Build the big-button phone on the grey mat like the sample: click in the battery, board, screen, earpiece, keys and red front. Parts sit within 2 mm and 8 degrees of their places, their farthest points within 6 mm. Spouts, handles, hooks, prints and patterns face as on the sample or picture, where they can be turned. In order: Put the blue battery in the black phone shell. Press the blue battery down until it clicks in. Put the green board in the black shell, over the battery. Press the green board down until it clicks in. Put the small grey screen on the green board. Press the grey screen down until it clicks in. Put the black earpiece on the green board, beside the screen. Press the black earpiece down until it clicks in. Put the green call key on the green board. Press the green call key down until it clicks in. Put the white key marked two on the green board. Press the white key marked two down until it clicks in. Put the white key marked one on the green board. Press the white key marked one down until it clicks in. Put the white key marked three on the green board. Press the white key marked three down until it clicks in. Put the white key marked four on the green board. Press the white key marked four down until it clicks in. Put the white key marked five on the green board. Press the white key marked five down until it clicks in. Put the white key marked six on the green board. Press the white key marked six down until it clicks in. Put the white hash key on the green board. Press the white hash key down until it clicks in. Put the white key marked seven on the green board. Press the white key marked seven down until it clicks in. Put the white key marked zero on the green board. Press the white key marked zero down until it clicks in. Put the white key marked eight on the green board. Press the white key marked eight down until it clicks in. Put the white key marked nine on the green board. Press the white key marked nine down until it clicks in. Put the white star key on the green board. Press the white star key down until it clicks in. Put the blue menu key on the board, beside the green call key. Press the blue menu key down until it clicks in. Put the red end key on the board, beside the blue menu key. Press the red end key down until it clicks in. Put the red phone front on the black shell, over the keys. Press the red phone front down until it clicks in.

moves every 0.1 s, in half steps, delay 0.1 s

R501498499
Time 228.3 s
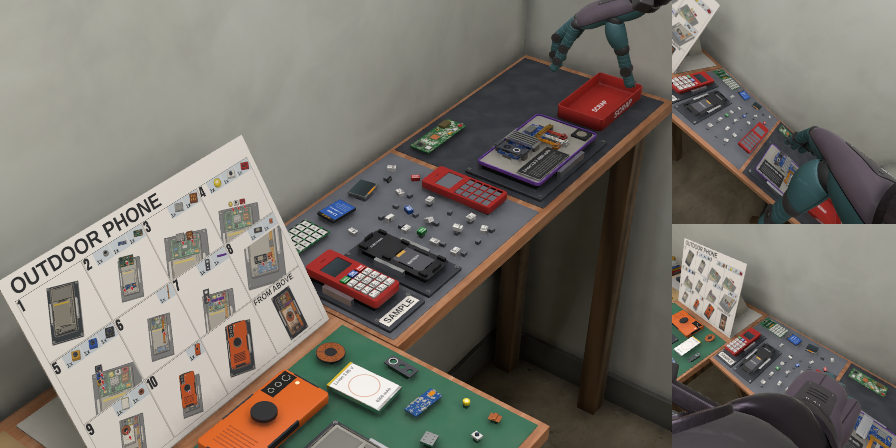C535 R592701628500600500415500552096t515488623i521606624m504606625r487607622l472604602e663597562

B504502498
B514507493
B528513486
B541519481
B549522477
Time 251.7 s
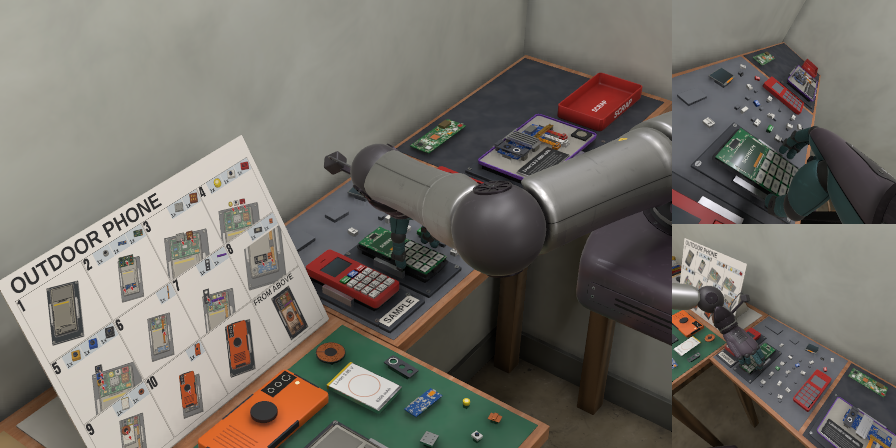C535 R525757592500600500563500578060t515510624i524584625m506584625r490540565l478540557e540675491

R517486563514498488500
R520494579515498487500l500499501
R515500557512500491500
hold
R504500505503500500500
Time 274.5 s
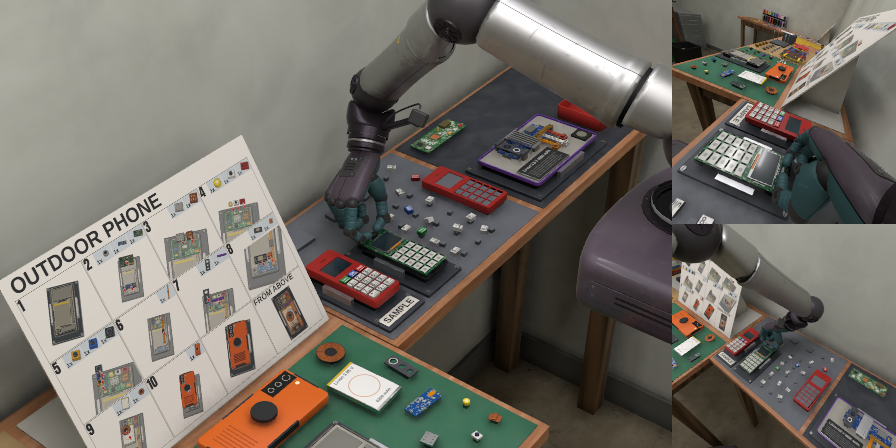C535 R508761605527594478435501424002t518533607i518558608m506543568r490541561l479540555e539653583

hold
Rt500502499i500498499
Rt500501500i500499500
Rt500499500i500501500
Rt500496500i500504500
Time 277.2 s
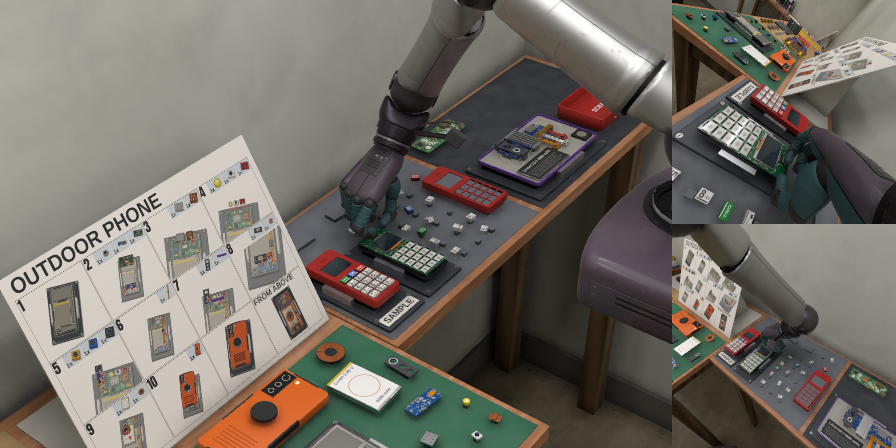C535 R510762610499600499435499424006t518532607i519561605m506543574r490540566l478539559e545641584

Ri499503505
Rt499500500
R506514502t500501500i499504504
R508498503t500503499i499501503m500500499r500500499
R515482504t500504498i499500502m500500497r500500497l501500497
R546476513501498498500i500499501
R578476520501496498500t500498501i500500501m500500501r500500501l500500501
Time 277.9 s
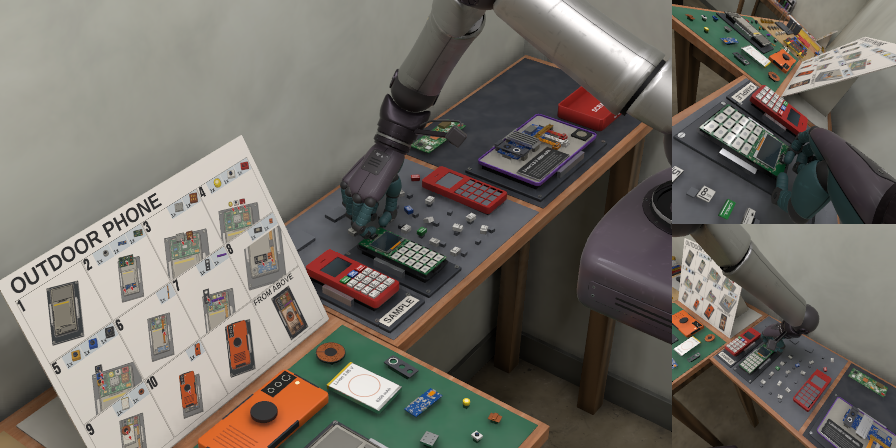C535 R510761610500600500435499424004t518534606i518562607m506543573r490540565l479539558e545641583

R593490523500496500500l500500502
R583506521
R556522515500498500500l500500501
R532530507
R515534504
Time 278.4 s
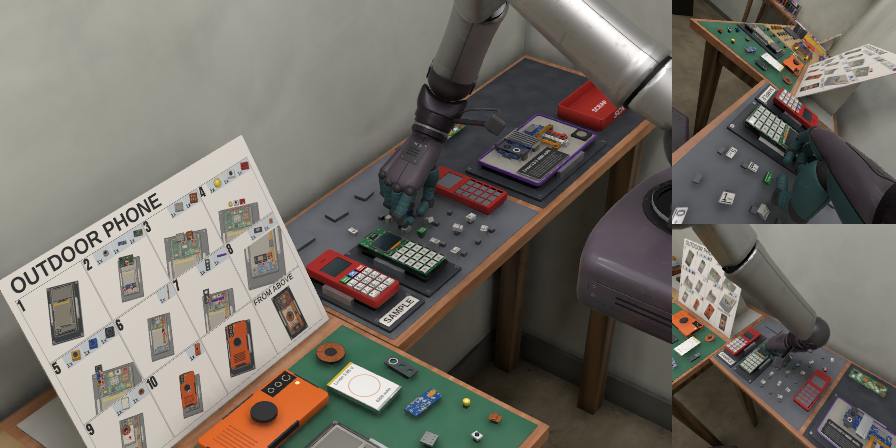C535 R527761615500600500437500423005t518532606i518562608m507543574r491540566l479539559e550639588

R507530500
R503520500
hold
hold
hold
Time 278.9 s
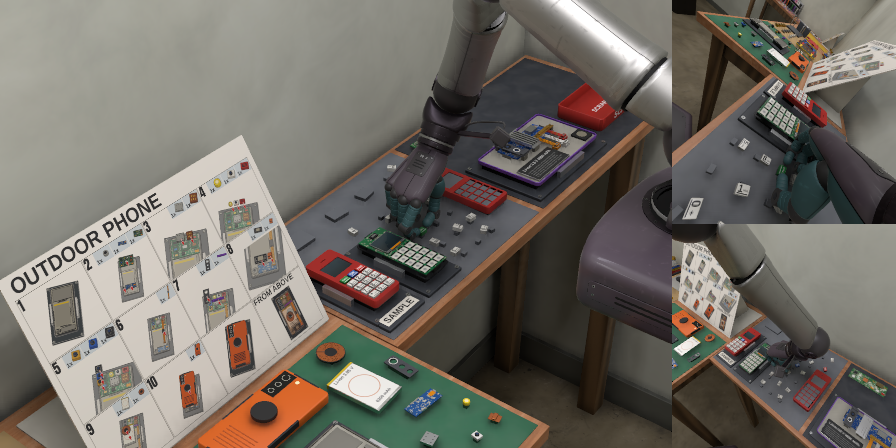C535 R528766615500600500437500422006t518532606i518562608m507543574r491540566l479539559e549642590

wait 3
Rt500505500i501495500
hold
Ri501495500
Rt500500499i500498499
Rt500502497i500496497m500500498r500500498l500500498
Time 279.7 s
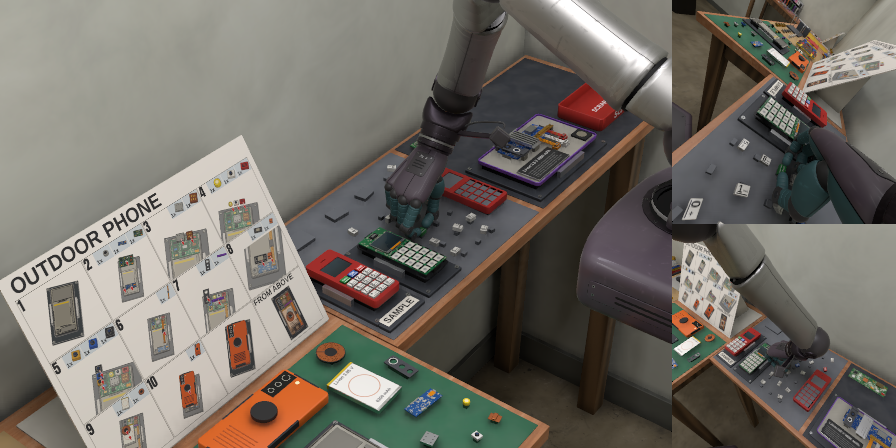C535 R528766615500600500437500422002t518534607i519560609m507543574r491540566l479539559e549642590

Rm500500497r500500497l501500497
R503490500t501504498i501496498m500500497
R501474498i501496498m500500497r499500497l501501497
R492460481m500500497r499500497
R473454449500502500500m500500497l500500498
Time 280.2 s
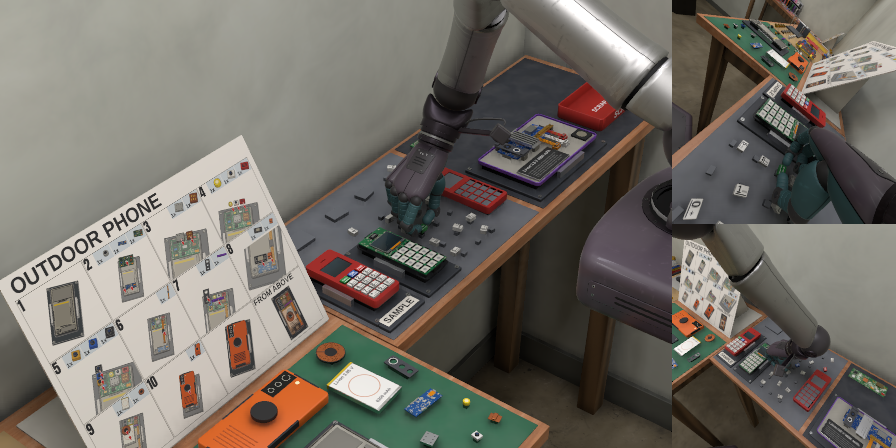C535 R528763614500600500437500422003t518533606i519559608m507543569r490540561l479540555e549639588

R461458420m500500497r500501497l500500498
R452472402500504500500
R457486409m500500497r500501498l500501498
R463498426
R477508452
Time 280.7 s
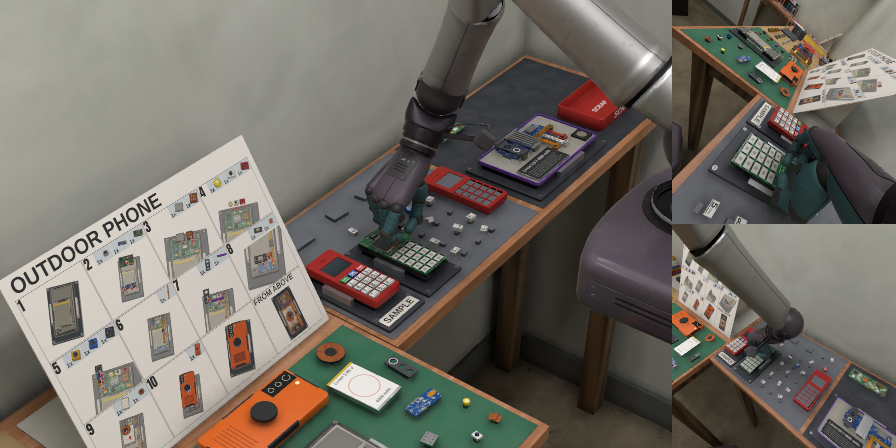C535 R519757598500600500435500424003t518533606i519559608m507543566r490541558l478540553e548631578

R490516474m500501499r500501499
R497518490
hold
hold
hold
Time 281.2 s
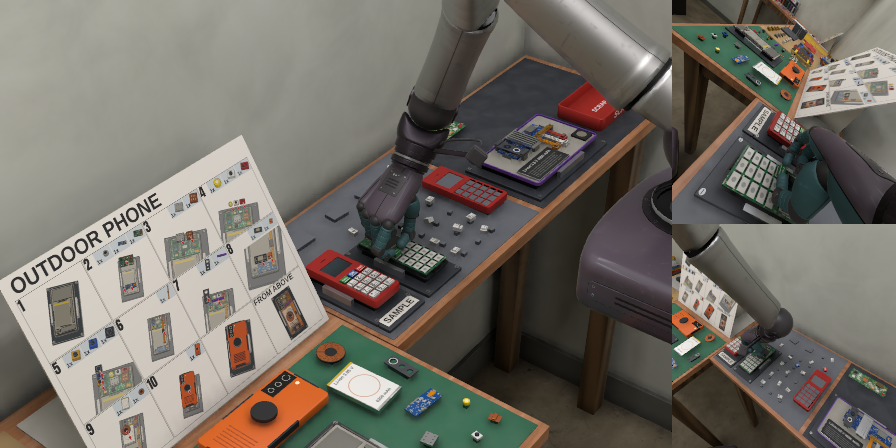C535 R516760593500600500435500424003t518533607i519559608m507544564r490542558l478541552e546632575

hold
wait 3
Rt500502499i500498499
Rt500501500i500499500
Rt500498500i500502500
Rt500497500i500503500
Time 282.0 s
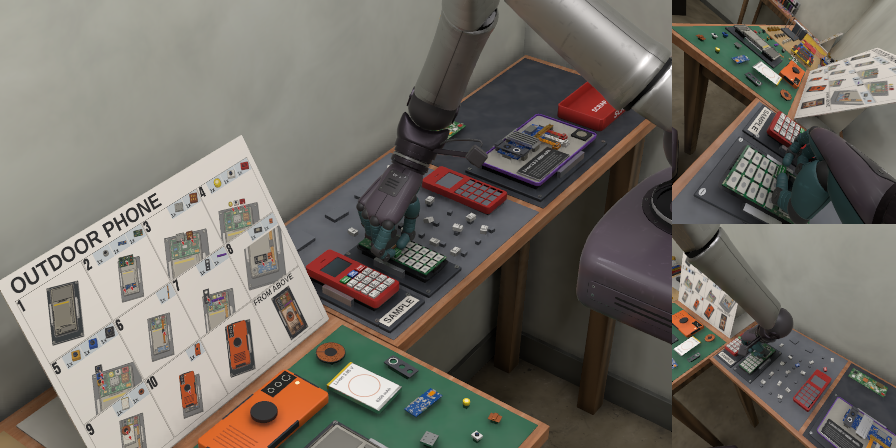C535 R516760593500600500435500424004t518533607i518559608m507544564r490542558l478541552e546632575

Rt500498500i500504500
Rm500499505r500500503l500500502
Rm500500506r500499504l501497503
Rt500501500m500500506r500499503l500499505
Rm500500505r500500502
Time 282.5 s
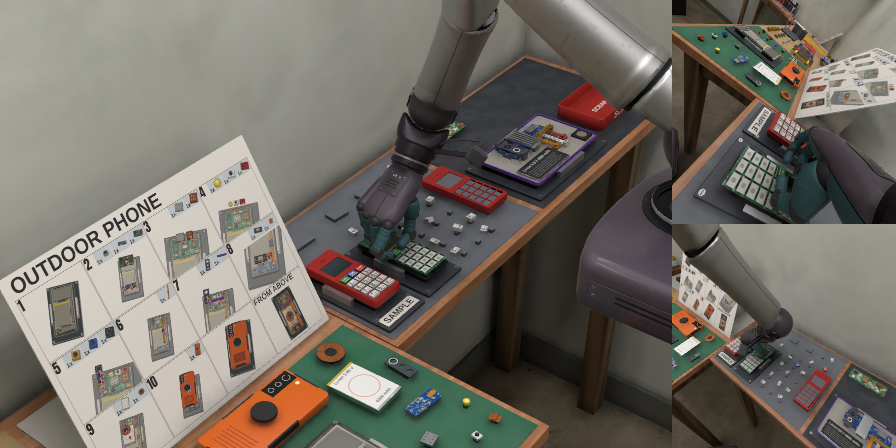C535 R516760593500600500435500424008t518531607i518563608m507544569r490541561l479539555e546632575

Rm500500504r500500502l500500503
Ri499500500
Rr500500502l501500502
Rr500500502
R503500500500502500500r500500502
hold
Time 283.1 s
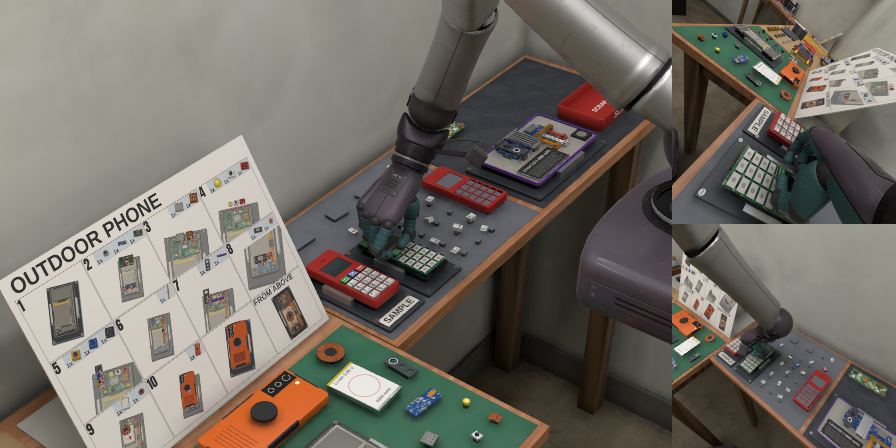C535 R516760593500600500435500424007t518532607i518563608m507544574r490541564l479539559e546632575

Rr500499501
Rr500499501
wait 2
Rt500505500i501495500
hold
Rt500501500i501495500
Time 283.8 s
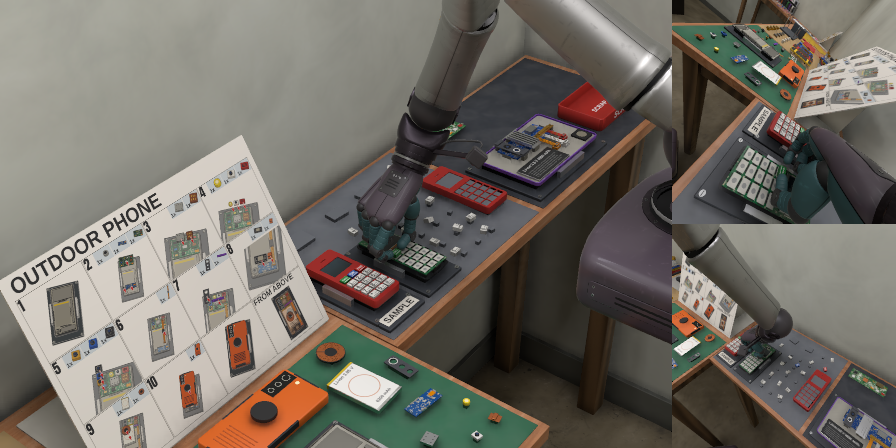C535 R517760593500600500435500424004t518533607i518560608m507544574r490540566l479539559e546632575

Rt500498499i500499500
Rt500501498i500497498r500500499l500500499
Rt500503498i500497498m500500497r500500497l500500497
Rt500505498i500496498
Ri501496498m500500497r500500497
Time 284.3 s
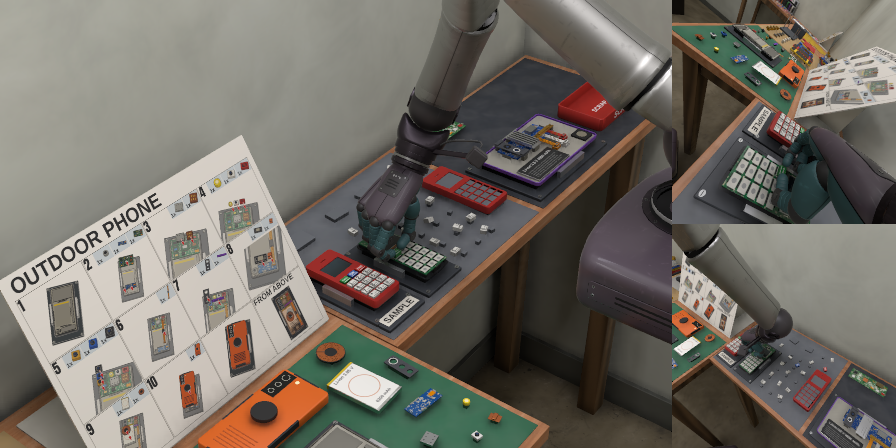C535 R516760593500600500435500424004t518532607i518558608m507544573r490540565l479539558e546632575

Rm500500497r500500497l501501498
Rm500500497l501501498
Rm500500497r500500497l500501498
hold
Rt500502499i500498499r500500499
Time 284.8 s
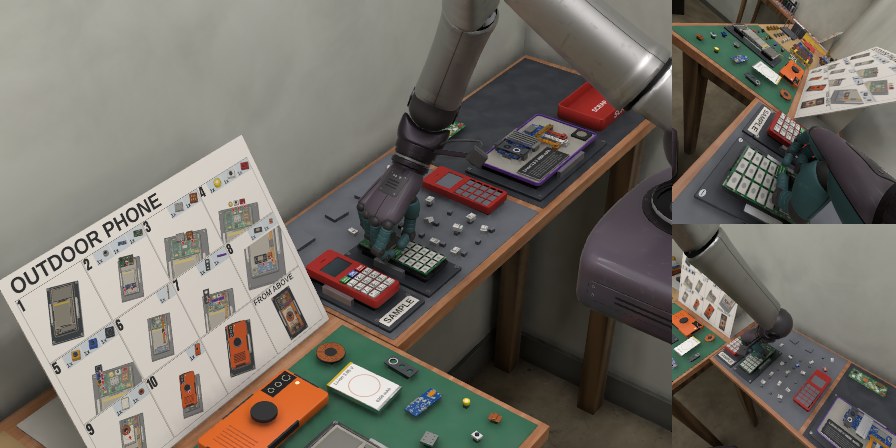C535 R517760593500600500435500424003t517533607i519559608m507544567r490540560l479540554e546632575

Rt500499500i500499500m500500501r500500501l501500501
Rt500498500i500502500
Rt500496500i500504500
Rt500498500i499505500m500500502r500500502l500499501
Rm500500504l500500502
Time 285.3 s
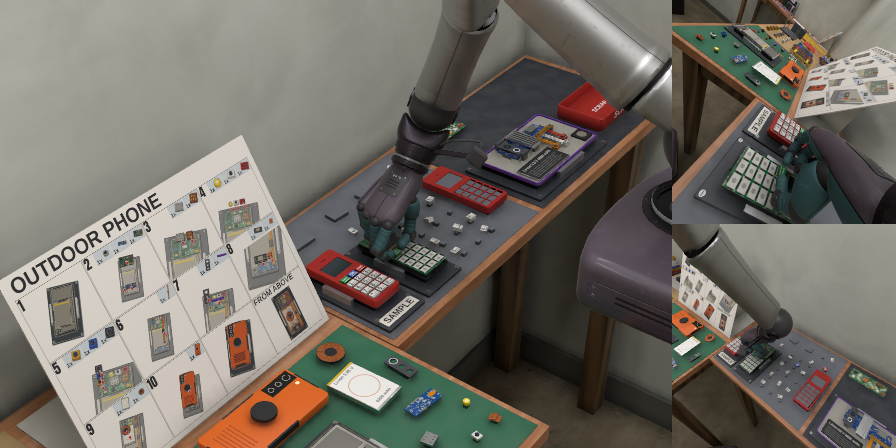C535 R516760593500600500435500424008t517530607i518562608m507544568r491540561l479540555e546632575

Rt500501500m500500505r500501503l500500502
Rr499501503l500500502
Rr500500502
Rm499500501r500500502l500500501
Rl500499501
Rr500500501
R503496500m500500501
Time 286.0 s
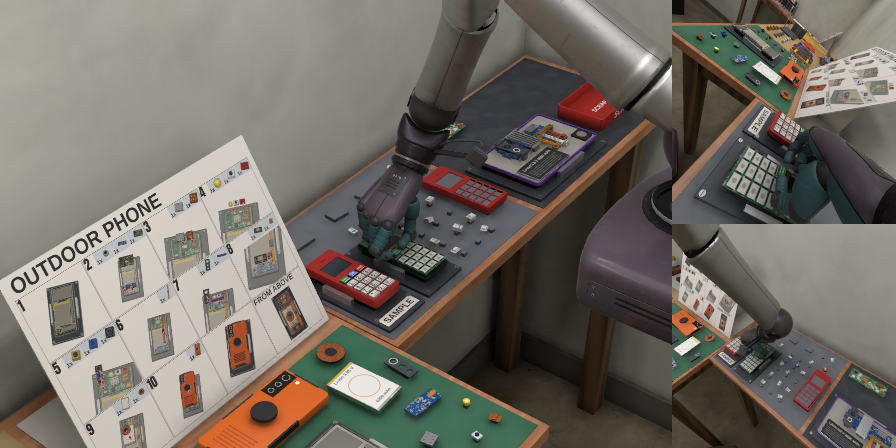C535 R516760593500600500435500424008t517531607i518564608m506544574r490541565l479539559e546632575

R503492500l500500501
R507490510
R515492527
R517500533
R513508525
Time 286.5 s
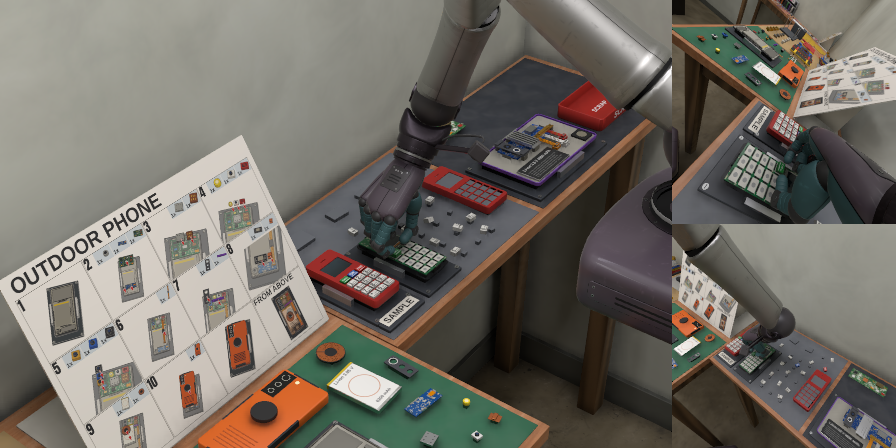C535 R518759596500600500435500424008t517531607i518564608m506544574r490541566l478539560e547632577

R509516512
R505518504
R504524501i500500501
R506530502
R508530503
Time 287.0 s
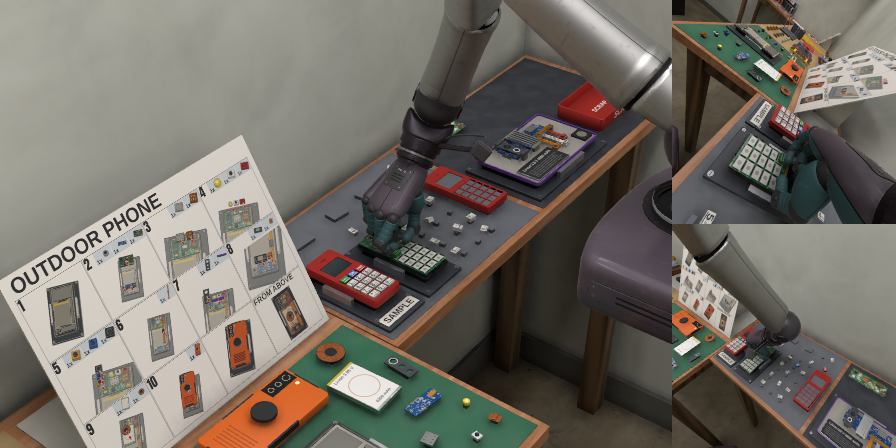C535 R518761597499600499435499424007t518531607i518562604m506544574r490541566l478539560e546634579

Ri499503506
Ri498504508
Ri498504509
Ri498505510
R509526505504500498500i498506511
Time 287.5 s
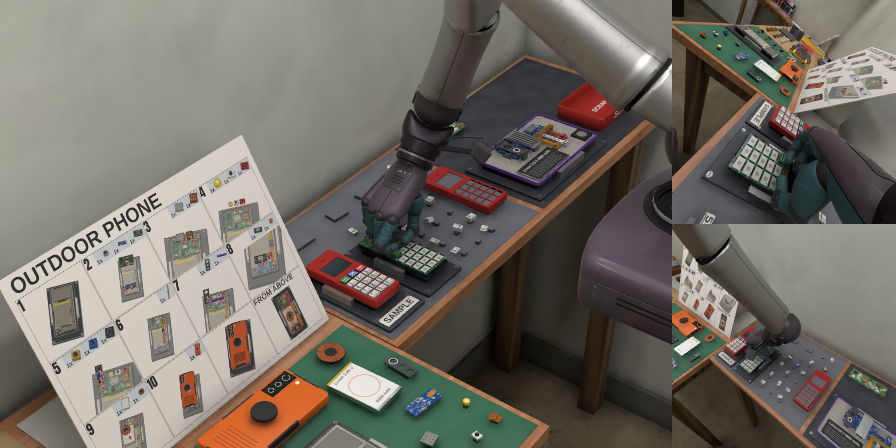C535 R518761597499600498435498424007t517531607i519561603m506544574r490541566l478539560e546635579

R509526505
Ri497507511
R509520505t500502499i499504505
R509504505t500505498i499500502m500500497r500500498l501500498
R509488515505514496500i500499501r500500497l501500497
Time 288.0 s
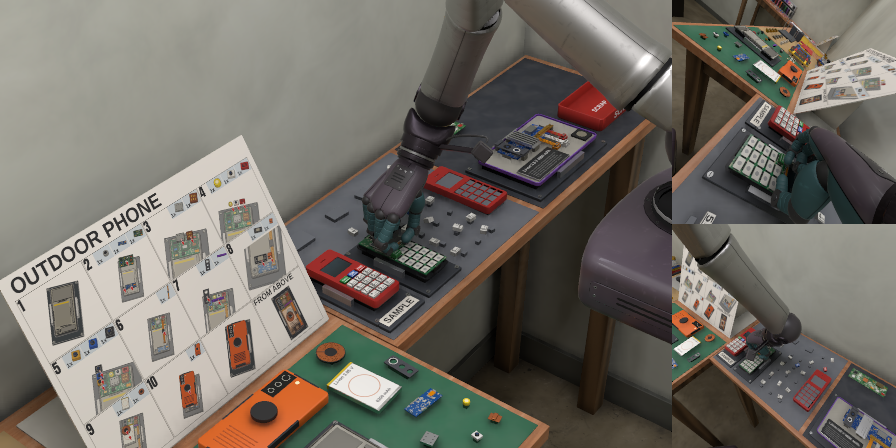C535 R518761597498600498435498424006t517532606i518562605m506544574r490541566l478539560e546634579

R507472533502536497500m500500497
R506468555501562498500m500500497r500500497l500500497
R506480570502582501500t500497501i500501501m500500502r500500502l500500502
R506498580502596501500t500496502m500500502l500500502
R505508585500602500500r500500502l500500503
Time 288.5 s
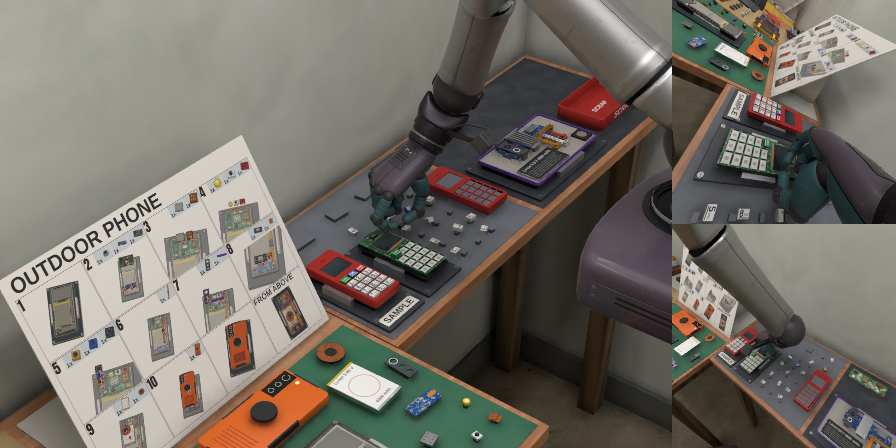C535 R519757609500600500408500461004t517533606i518561607m506543572r491540564l479539558e551629581

R505510585500602500500m500500502r499500502
R507510586500602500500
R507510586503602500500r500500501
R507510586503602500500
R505510582501602498500
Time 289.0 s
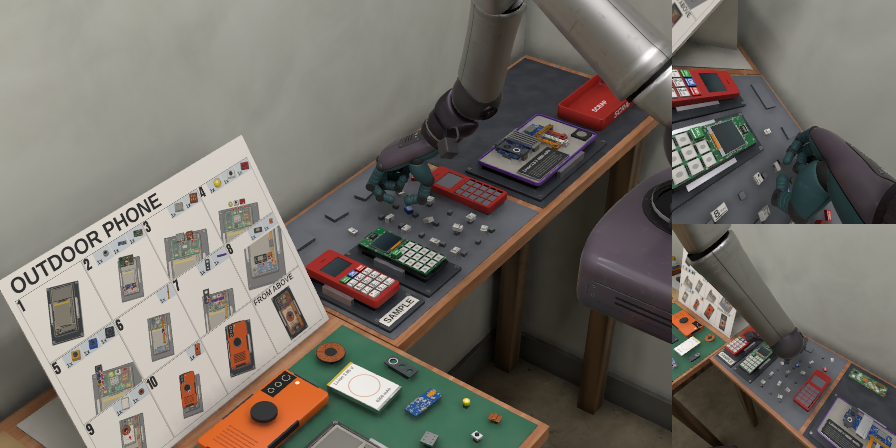C535 R520759627500600500405500530006t517532607i518562607m506543574r490540566l479539559e552629582

R503510581500600500500
R504510574502592501500
R504510564502578501500
R502514547503558500500
R500522530503536500500
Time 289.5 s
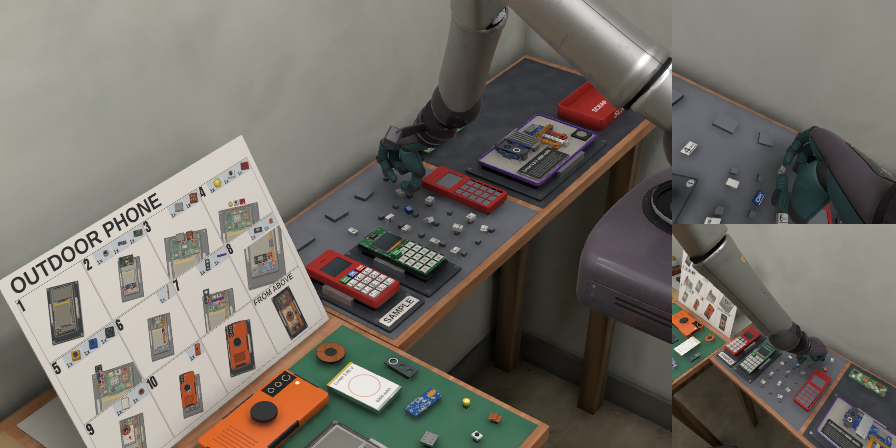C535 R521762644500600500449500586006t517532607i518562607m506543574r490540566l479539559e545635577

R499530514501518498500
R501530506
R502524501
hold
hold
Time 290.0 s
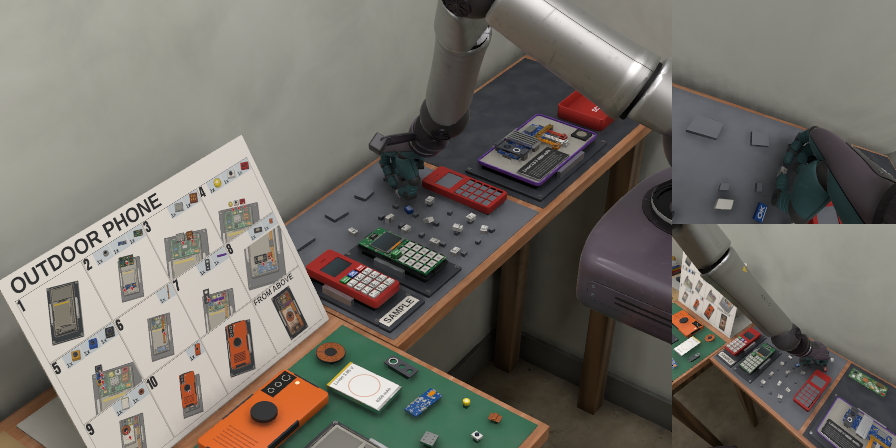C535 R521768646501600500456500590006t517532607i518562607m506543574r490540566l479539559e541641576

hold
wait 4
Rt500505500i500495501
hold
Ri500495500
R503500500t500500498i500498498
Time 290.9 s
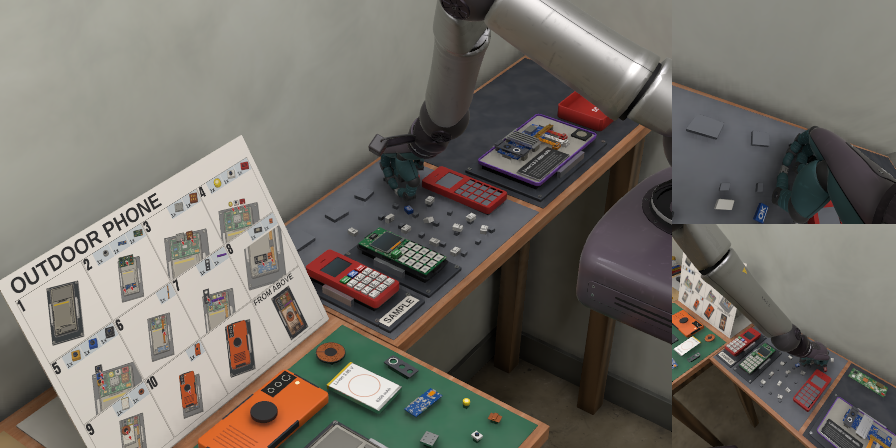C535 R521768646501600500455500590003t517534607i518560609m506543574r490540566l479539559e540641576

Rt501502497i501496497m500500498r500500498l500500498
Rt501503497m500500497r500500497
R503492500t501504498m500500497l501500497
R501476498m500500497r500500497
R502462484502510501500m500500497r500500497l501501498
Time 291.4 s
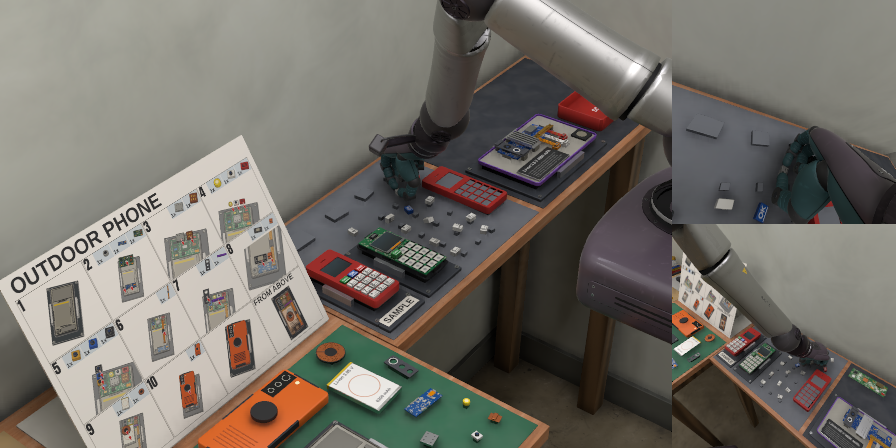C535 R521768646501600500455500590003t518533606i518559608m506543571r490540563l479539557e541641576

R503456457502530501500t500504498m500500497l500500498
R504462422500550500500m500500497r500500497l500500498
R505472395500566500500
R506480381500576500500m500500497r499501498l500501498
R508486375500582500500e478528322
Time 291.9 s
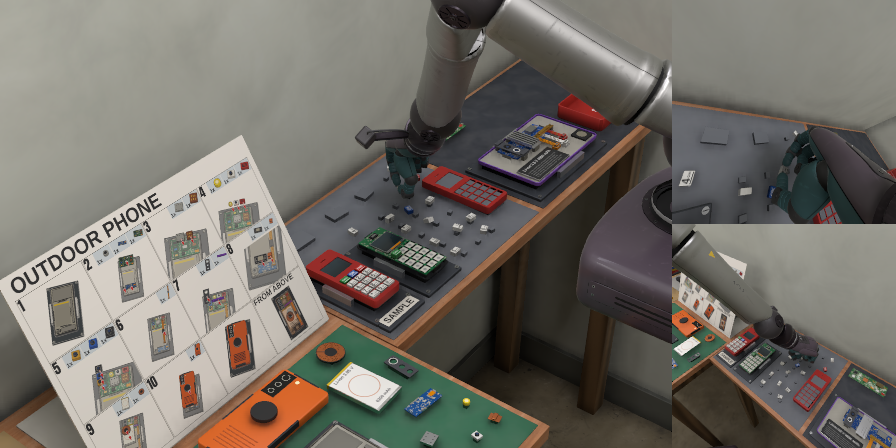C535 R522760632500600500485500599003t518533606i518559608m506543567r491540559l479540554e535638548

R508486375500584500500
R509488376500584500500m500501499r500501499l500501499
R508488385500578500500
R505490395500568500500
R505496415498556499500
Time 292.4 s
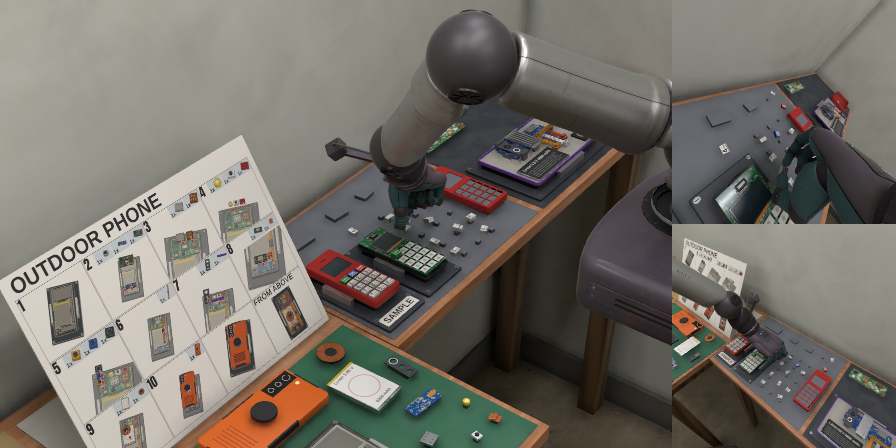C535 R523757606499600501544500590004t518533606i518559608m506544564r490542558l478541552e536643519

R504504435498542499500
R503512460498528499500
R503520480
R503518492
R504512498
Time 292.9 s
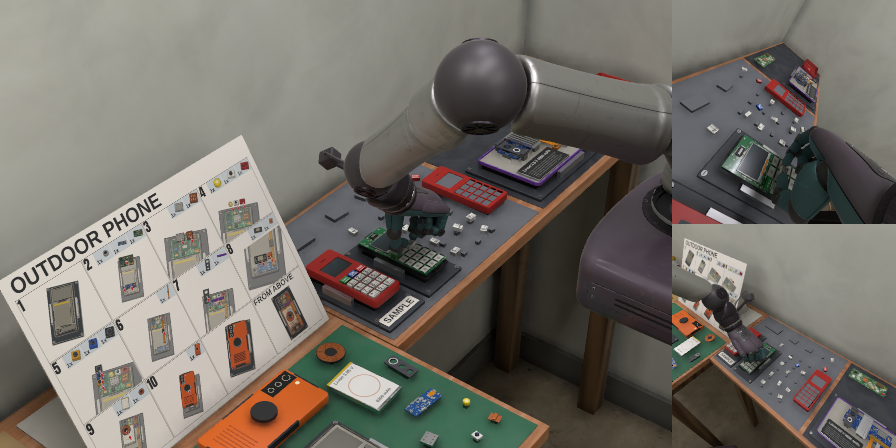C535 R523759595500600500565500576004t518533606i518559608m506544564r490542557l478541552e536646515

hold
hold
hold
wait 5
R503498502
hold
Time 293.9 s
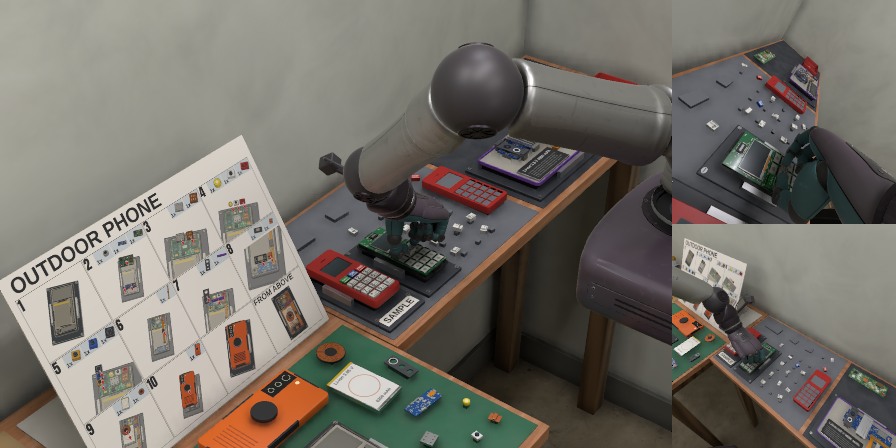C535 R523760595500600500565500576004t518533606i518559608m506544564r490542557l478541552e535646515

hold
Rt500502499i500498499
Rt501500500i500500501
Rt500498500i500502500
Rt500497500i500503500
